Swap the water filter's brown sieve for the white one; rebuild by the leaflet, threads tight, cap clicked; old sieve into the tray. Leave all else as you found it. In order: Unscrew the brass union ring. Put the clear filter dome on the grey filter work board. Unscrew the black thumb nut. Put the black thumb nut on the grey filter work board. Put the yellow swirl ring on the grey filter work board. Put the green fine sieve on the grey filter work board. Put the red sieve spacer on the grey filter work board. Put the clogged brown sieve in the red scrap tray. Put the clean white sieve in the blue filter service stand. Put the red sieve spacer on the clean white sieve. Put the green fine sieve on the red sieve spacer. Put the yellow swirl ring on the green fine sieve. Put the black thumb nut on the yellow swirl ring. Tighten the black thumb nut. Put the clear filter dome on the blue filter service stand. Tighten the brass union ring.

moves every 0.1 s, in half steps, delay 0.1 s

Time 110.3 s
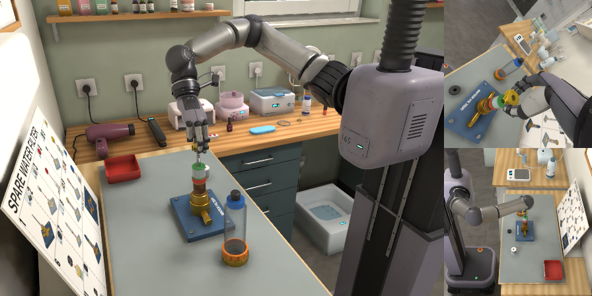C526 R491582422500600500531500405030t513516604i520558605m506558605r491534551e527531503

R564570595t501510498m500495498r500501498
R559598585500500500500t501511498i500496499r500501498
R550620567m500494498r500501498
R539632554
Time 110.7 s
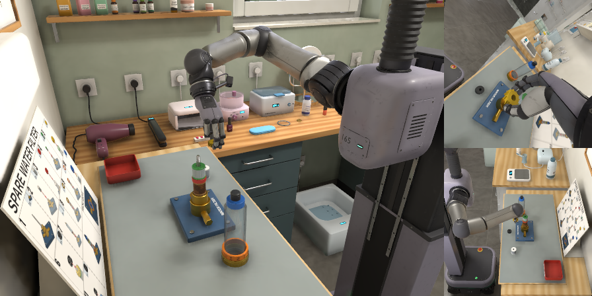C526 R499590436500600500531500405029t513517604i520558605m505558605r491535549e534541515

R529642538r500501499
R523644527t500509499m500495499r500501499
R514636516t500508499i499497499m500496499
R511618510t500509499i499496499m500495499
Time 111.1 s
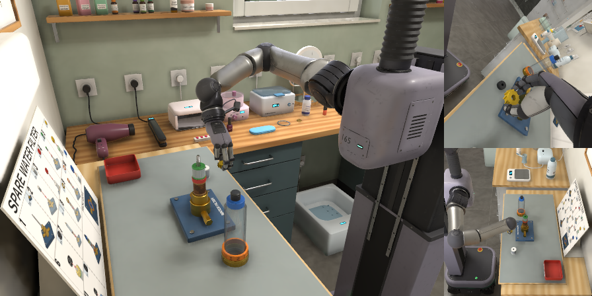C526 R504611443500600500531500405029t513517604i520558605m505558605r491536547e539554521

R505588505t500510498
R502560502t501511498m500494498
R500536500
R500520498t500507499i500497500m500496499
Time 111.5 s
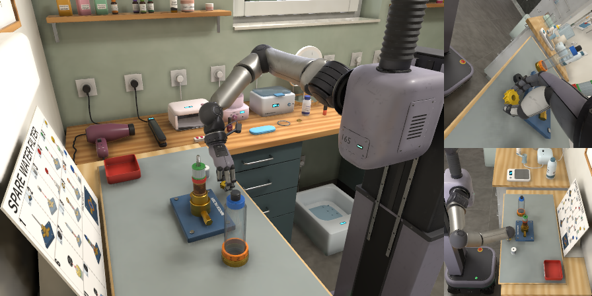C526 R505627444500600500531500405029t513517604i520558605m505558606r491536547e536554519

R502510498
hold
Rr500500501
hold
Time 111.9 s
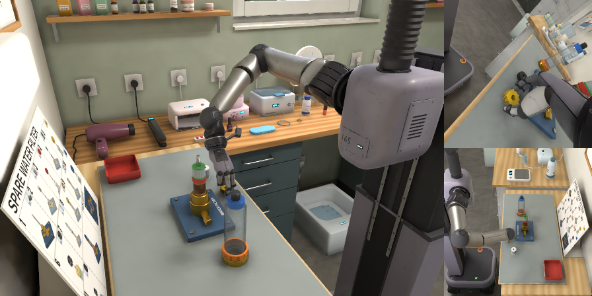C526 R505630444500600500531500405029t513516604i520558606m505558606r491536547e535554519

hold
R500500498t500504499i500498499m500498499
Rt501500500i500501500m500499500r500500499
Rt500499500i500502500m500502500
Rt500498500i500503500m500503500
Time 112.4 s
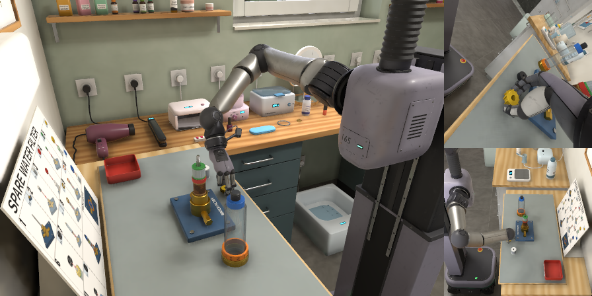C526 R505630444500600500531500405031t513515605i520559605m505558606r491536547e535554518

Rt500497500i500504500m500505500
Rt500492500i500509500m500511500r500499502
Rt500490500i500513500m500517500r500498505
Rt500493500m500517499r500498506
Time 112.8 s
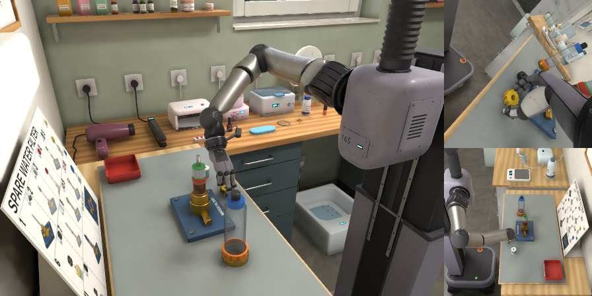C526 R505630444500600500531500405042t513510605i520565606m505565605r491535548e535554518

Ri500506500m500513499r500499505
Rm500506499r500500504
R500498498m500497500
R502496498m500494501r500500502
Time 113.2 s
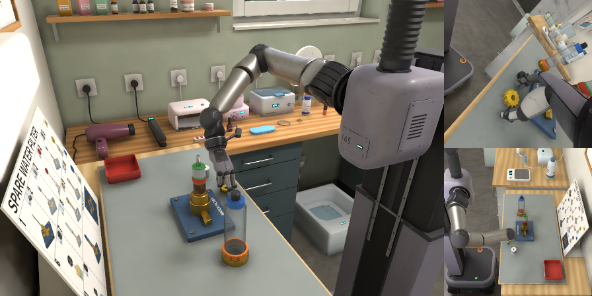C526 R505630444500600500531500405059t513505605i520573606m505580604r491534554e535554518

R502486498
R502472498
R500444498
R499410496
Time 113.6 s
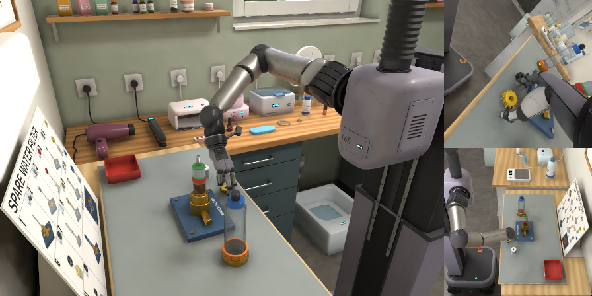C526 R505626444500600500531500405056t513505605i520574606m505574605r491534555e537554520

R495380489500504500500
R490362483500508500500
R486356472500516500500
R477356459500522500500
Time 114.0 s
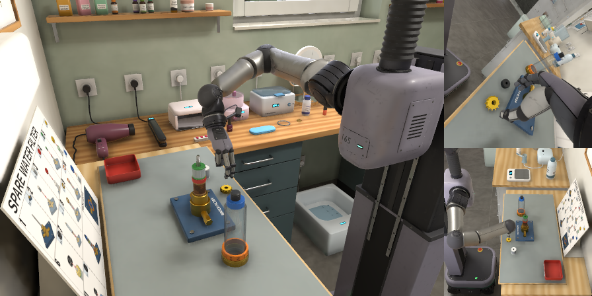C526 R504610443499600500529500404056t513505605i520574606m505574605r491534555e540554521

R467366443500530500500e478428471
R457378428500536500500e468412455
R449400413500544500500
R441424399500552500500
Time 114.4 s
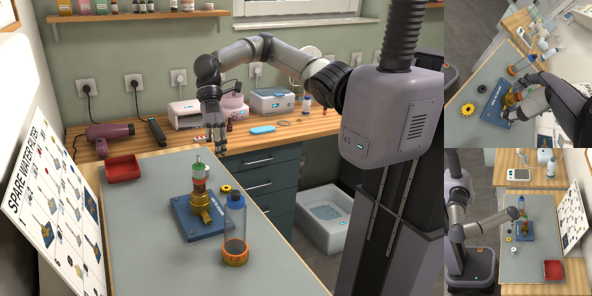C526 R498588433499600500510500401056t513505605i520573606m505574605r491534555e536541516

R443454400500552500500
R451486413498544500500
R466506437498532500500
R481512463
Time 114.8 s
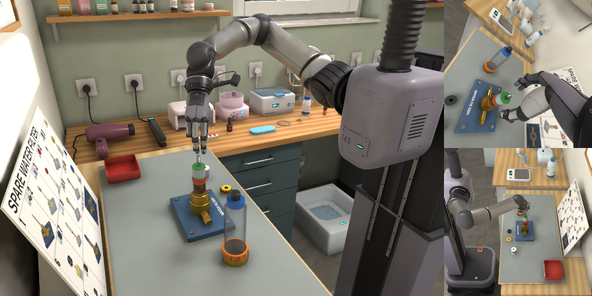C526 R490583419500600501486501401056t513505605i520573606m505574605r491534555e530529504

hold
R497502494
hold
hold
hold
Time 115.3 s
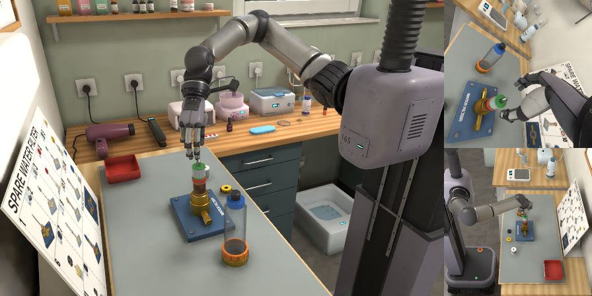C526 R488584417500600500482500402056t513505605i520573606m505574605r491534555e529527502

R500528500t500505500i500496500m500495500
R500554500
R502572500m500495500
R502568498t500504500i500495500m500495500
R502550498t500504500m500495500
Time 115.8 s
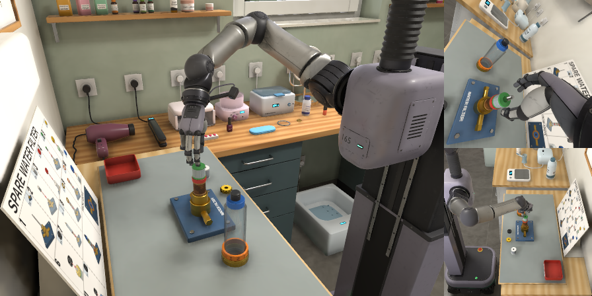C526 R488590418500600500482500402048t513509605i520570606m505569606r491534555e528529502

Rt499504500i500495500m500494500
Rt499504500i500495500m500494500
Rt500504500i500494500m500494500
Rt500504500i500494500m500494500
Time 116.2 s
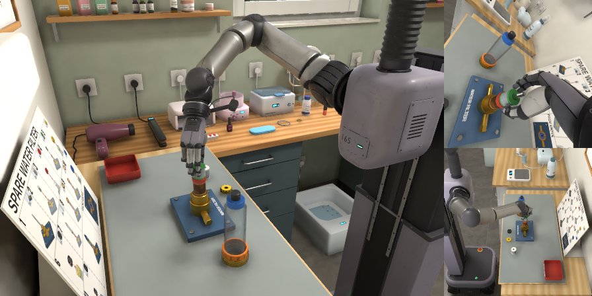C526 R488596417500600500482500402038t513513605i520565606m505563606r491534555e526530501

Rt500504500i500494500m500494500
Rt500504500i500494500m500494500
Rt500505500i500494500m500499500
Rt500502500i499498500m500498499
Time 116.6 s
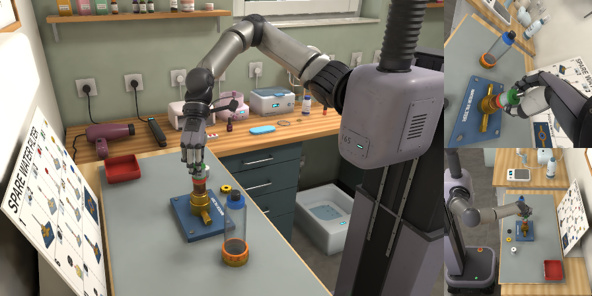C526 R488596417500600500482500402028t513517605i521558606m505557606r491534555e526530501

R502498500t501507499i499497499m500496498r500500499
R502488500t501511497i499495498m500493497r500500497
R502474498i499494498
R502448498t501511498i499492498m500492498
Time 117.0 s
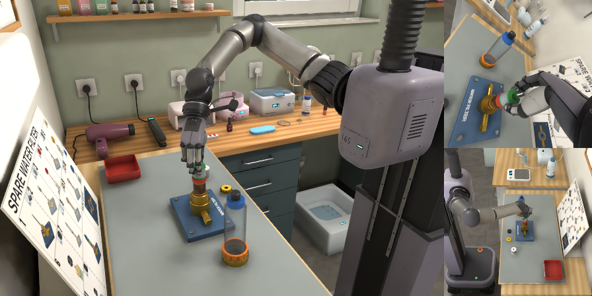C526 R488596417500600500482500402026t513519604i520557606m506556605r491534554e526530501

R502424498r500500498
R502412498r500500498
R498410500r500500498
R471428502e503492496
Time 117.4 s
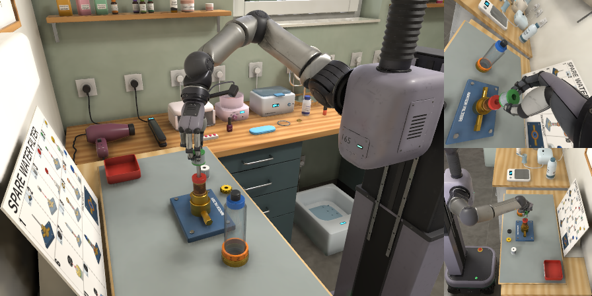C526 R488585417500600500482500402025t513518605i520556605m506555606r491534551e529528502

R441452504m499494498r500501498e484502482
R408494506e466516469
R392534508e453528459
R392574508t500513497i499494499r500501498e447540457
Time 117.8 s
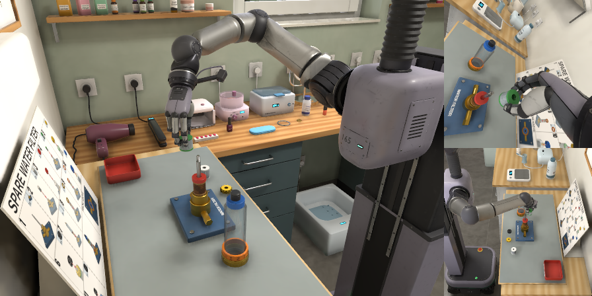C526 R479579418500600500482500402025t513518605i520556605m505555606r491535549e527527500

R404602508e447552459
R422622508
R441634506500502502500
R457642504
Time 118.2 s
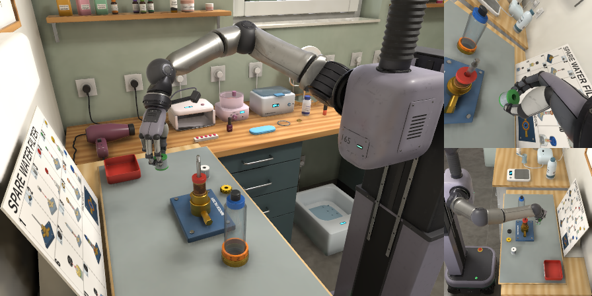C526 R464594420501600500482500402025t513518605i520556606m505555606r491536547e519534493

R471644502
R484634502
R492616501
R498586500
